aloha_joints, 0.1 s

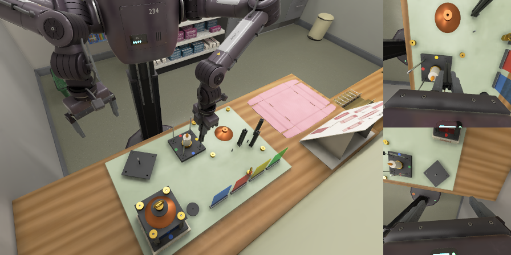R joints 146 51 -136 124 -74 27 129, 403 -248 322, 0 0 -100, 41 -91 0, 110. L joints 107 28 -123 106 -62 8 -95, 447 116 158, 0 0 -100, 99 15 0, 16. Torso joints 821. Base. Camera 880 -174 818, -55 30 -78, 41 91 6
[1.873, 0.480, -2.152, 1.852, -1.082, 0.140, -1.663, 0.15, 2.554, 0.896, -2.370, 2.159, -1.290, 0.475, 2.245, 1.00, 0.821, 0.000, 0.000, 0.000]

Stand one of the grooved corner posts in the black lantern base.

[1.802, 0.461, -2.180, 1.812, -1.035, 0.084, -1.680, 0.09, 2.555, 0.897, -2.370, 2.161, -1.290, 0.475, 2.246, 1.00, 0.821, 0.000, 0.000, 0.000]
